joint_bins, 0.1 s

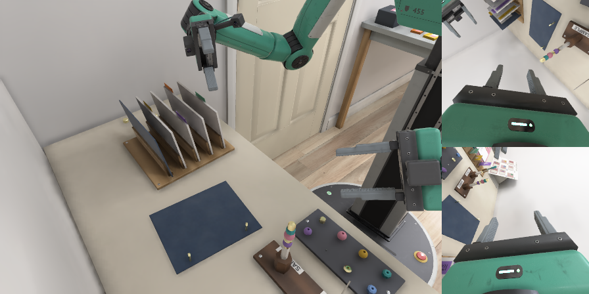R joints -1 22 21 114 97 -76 37, 514 -294 330, 50 85 -14, 14 8 99, 82. L joints 7 26 -29 124 48 -48 35, 503 33 272, 51 -78 -36, 33 57 -75, 55. Torso joints 767. Base. Camera 851 152 617, -46 -58 -67, -77 64 -2

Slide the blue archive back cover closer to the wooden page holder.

130 129 123 128 126 124 105 182 132 135 121 127 130 137 107 115 128 128 128 128
